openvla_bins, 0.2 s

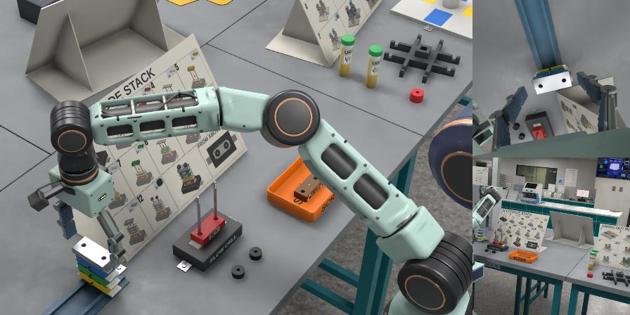R -263 161 1413, 0 74 67, -80 -40 44, 108. Base. Camera 1182, 1 -75 -67

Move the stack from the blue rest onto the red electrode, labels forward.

128 142 140 128 128 128 200 128 128 128
